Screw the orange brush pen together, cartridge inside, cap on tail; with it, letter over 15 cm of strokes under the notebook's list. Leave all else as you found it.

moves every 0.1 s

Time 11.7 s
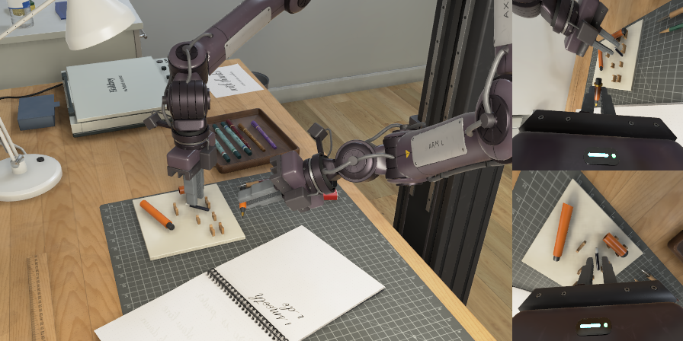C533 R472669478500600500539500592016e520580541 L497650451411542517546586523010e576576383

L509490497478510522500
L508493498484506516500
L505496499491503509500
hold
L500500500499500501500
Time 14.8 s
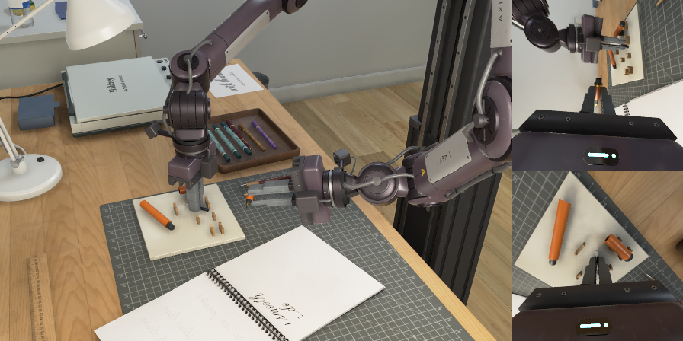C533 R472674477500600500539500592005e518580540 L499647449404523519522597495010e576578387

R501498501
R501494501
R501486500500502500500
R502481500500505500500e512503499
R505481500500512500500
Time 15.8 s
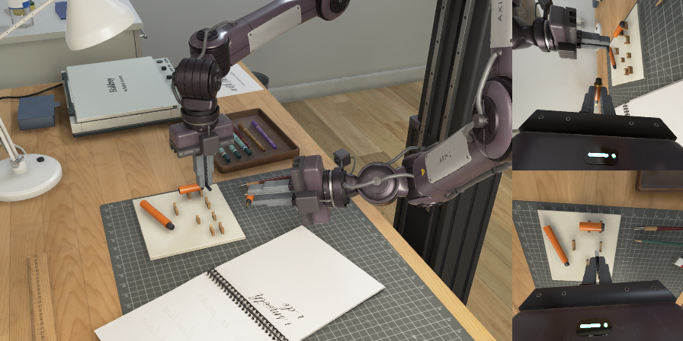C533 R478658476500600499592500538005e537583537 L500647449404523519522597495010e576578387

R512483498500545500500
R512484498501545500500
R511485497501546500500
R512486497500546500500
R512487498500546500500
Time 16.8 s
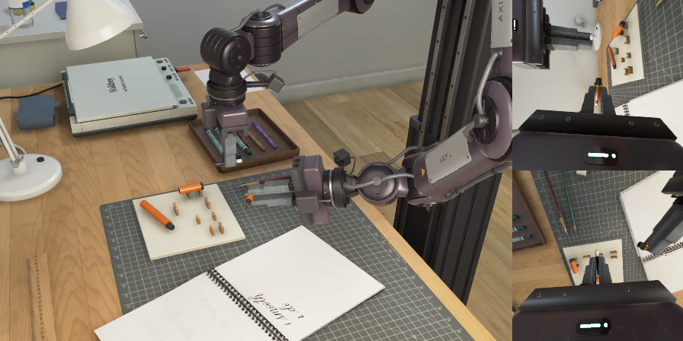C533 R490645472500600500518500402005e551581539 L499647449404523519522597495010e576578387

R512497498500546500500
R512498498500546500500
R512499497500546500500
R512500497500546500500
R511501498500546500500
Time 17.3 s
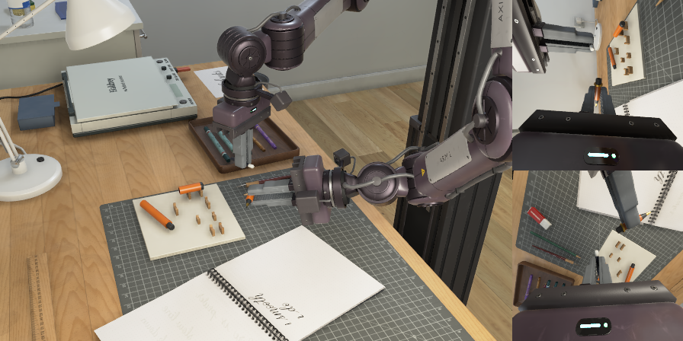C533 R497644471500600500434500425005e549581540 L499647449404523519522597495010e576578387

R512503498500546500500
R512504498500546500500
R512504498500545500500
R511503497500541500500
R509504496500536500500
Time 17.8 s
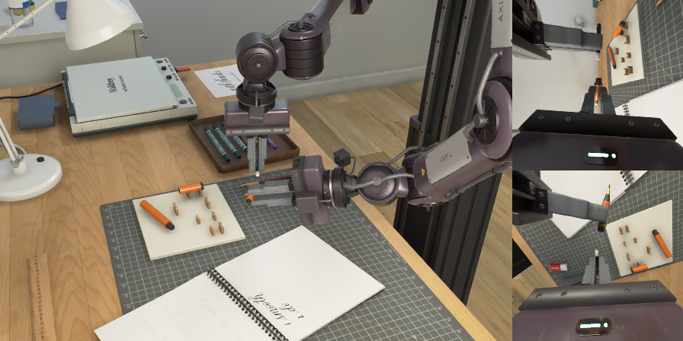C533 R503647469500600500400500499005e549582537 L500647449404523519522597495010e576578387

R505503492500525500500
R502501489500514500500
R500500489500507500500
R500500493
hold
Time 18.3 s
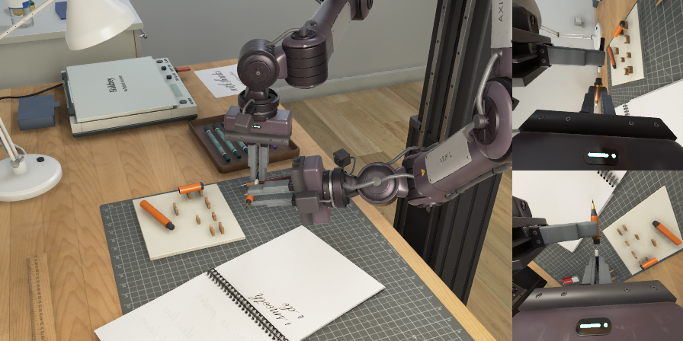C533 R503647464500600500402500520005e548583530 L499647449404523519522597495010e576578387

hold
hold
hold
hold
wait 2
R499500499e500500501
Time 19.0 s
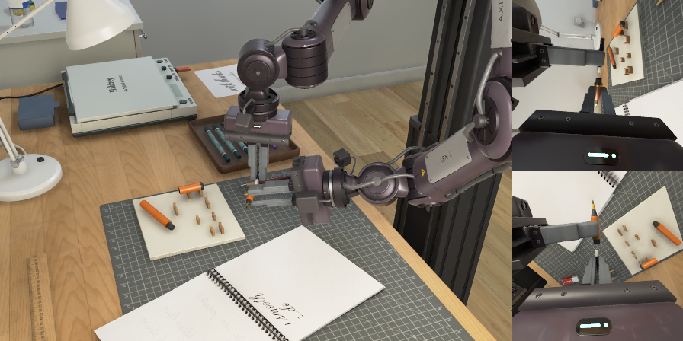C533 R503647464500600500402500519005e548583530 L500647449404523519522597495010e576578387

R498500497e499500499
R498500496e498501496
R499499495
R500499494
R500499494 L501499501
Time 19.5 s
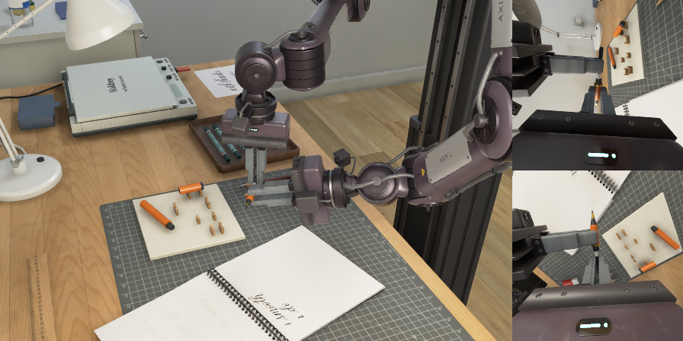C533 R502647461500600500402500519005e546583529 L499647449404523519522597495010e576578387

R499499493499500500500 L502499505501501500500
R499497491 L503499510502502500500
R499495491498499501500 L505499514502503499500
R498494490 L506499519503504499500
R498494489496499501500 L507499522503506499500
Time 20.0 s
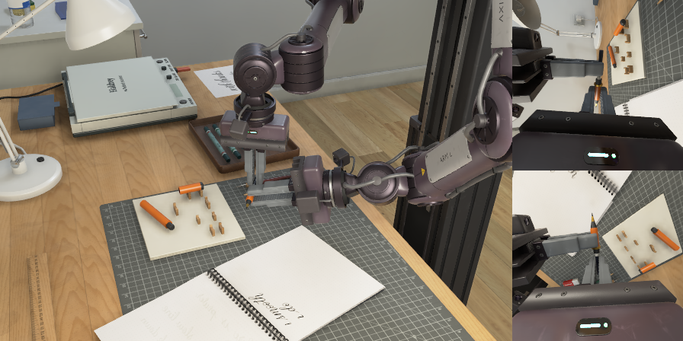C533 R502647460501600501402500519005e543584528 L499647449404523518522597496010e577578388

R498493487495499502500 L508499525504507499500
hold
L508499524
hold
hold
R498494489496499501500 L506499517502505499500
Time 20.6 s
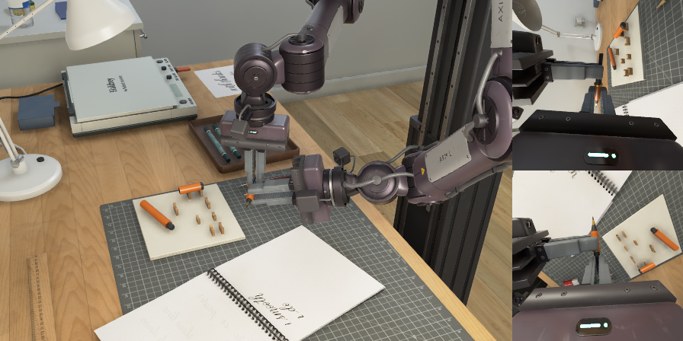C533 R502647460500600501402500519005e543584528 L500647450404522519522597497010e577578388

R499496491 L505499512501504499500
R500498494497500501500 L504500507500503500500
R500499497 L502500503500502500500
R500499499499501500500 L501500501500501500500
R501500500 L501500499500500500500
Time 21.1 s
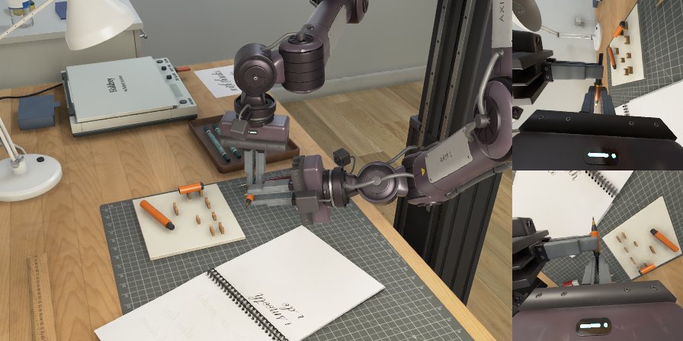C533 R502647459500600500402500520005e545583527 L499647449404523519522597496010e577578387

R501500501 L501500498
hold
hold
R500500502500500500523
hold
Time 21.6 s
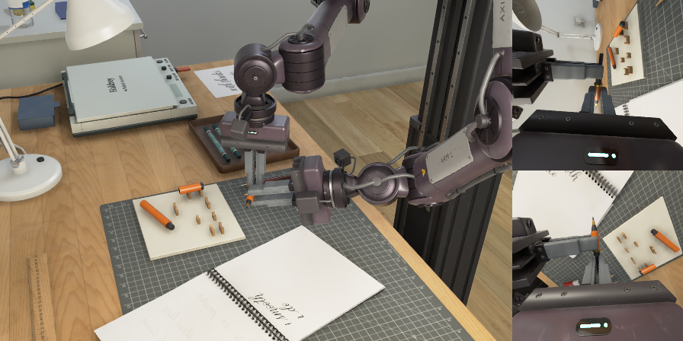C533 R502648459500600499402500520005e546583526 L500647449405523519522597496010e577577387

hold
hold
hold
hold
R501499501 L500499501
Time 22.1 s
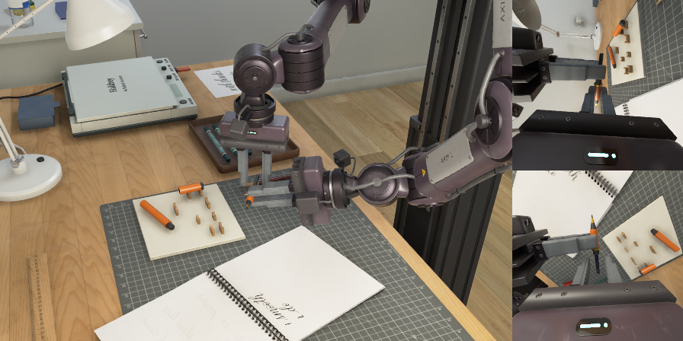C533 R502648459500600500402500520028e546583527 L500647449404523519522597496010e577577387

R501497501
R500494501
R500488501500499500500
R499483501500496500500e475500516
R495486502500488500500
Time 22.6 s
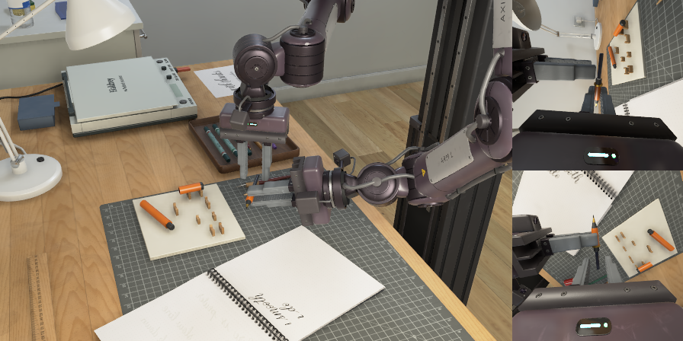C533 R501643459500600500402500517028e538583531 L499647449404523519522597496010e577577387

R492492504500479500500
R488497504500469500500
R485501504500461500500
R482502504499457500500
R481503505500455500500
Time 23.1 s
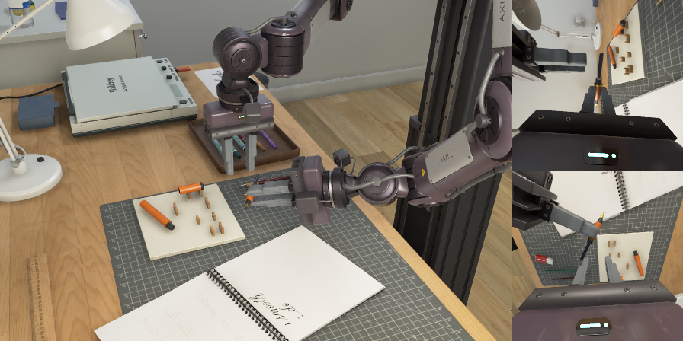C533 R494641461500600500410500456028e539583533 L499647449404523519522597496010e577577387

R481503506500455501500
R481503506500455500500
R482504506500455500500
R482505505499455500500
R482506505499455500500
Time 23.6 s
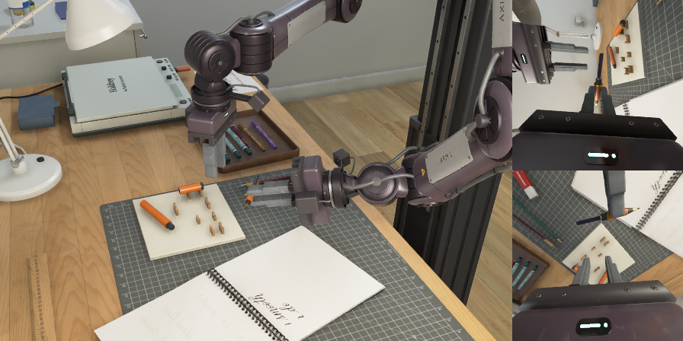C533 R483644464500600500476500403028e542583530 L499647449404523519522597496010e577577387

R481506505500454501500
R481507505500454501500
R481508505500455500500
R481508505500455500500
R482509505500455500500
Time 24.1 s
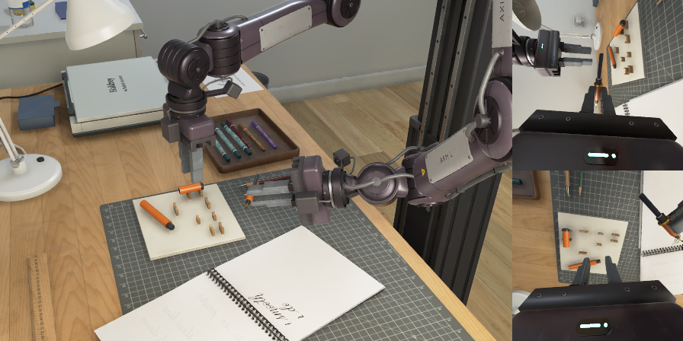C533 R472648467500600500560500420028e539584526 L499647449404523519522597496010e577577387

R482510505500455500500
R481511505499455501500
R481511506499455501500
R481512506500455500500
R481512505500455500500
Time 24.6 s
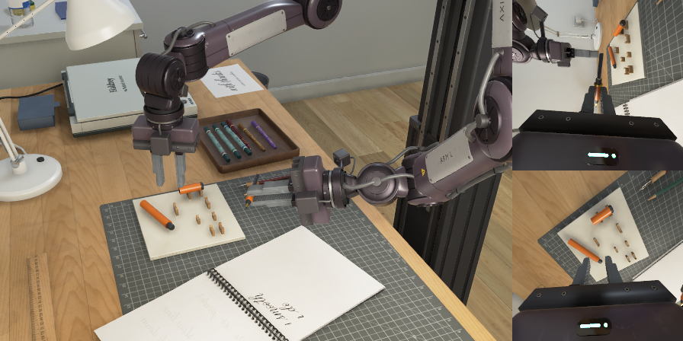C533 R461655470500600500600500496028e529583525 L499647449404523519522597496010e577577387

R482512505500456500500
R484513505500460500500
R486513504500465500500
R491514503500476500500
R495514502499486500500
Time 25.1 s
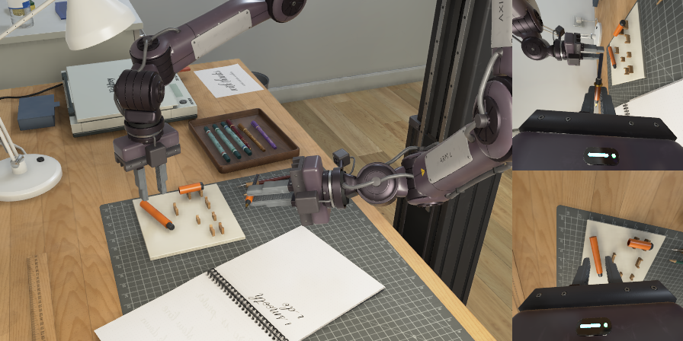C533 R452663472500600500579499561028e513580527 L499647449404523519522597496010e577577387

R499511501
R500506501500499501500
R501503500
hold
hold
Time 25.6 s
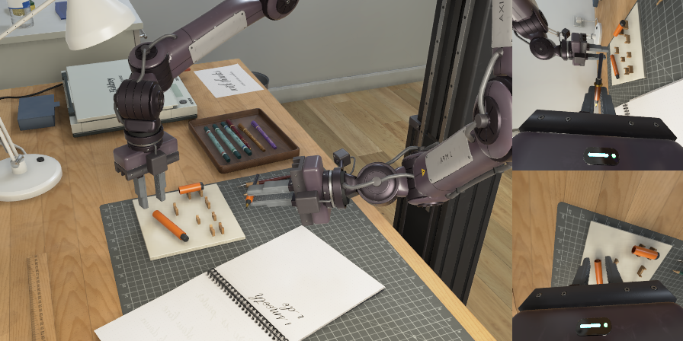C533 R452667472500600500576500565028e511579527 L499647449404523519522597496010e577577387

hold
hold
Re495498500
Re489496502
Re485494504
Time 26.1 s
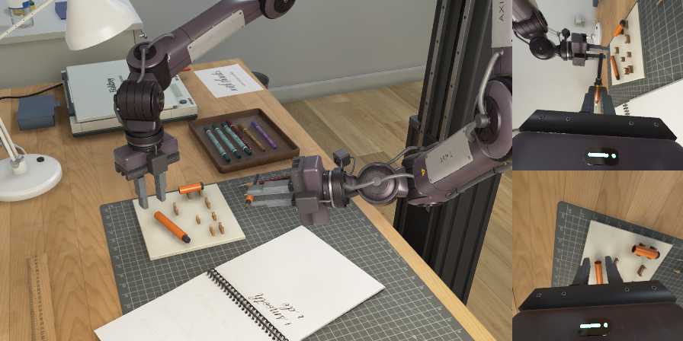C533 R452667472500600500576500565028e509578528 L499647449404523519522597496010e577577387

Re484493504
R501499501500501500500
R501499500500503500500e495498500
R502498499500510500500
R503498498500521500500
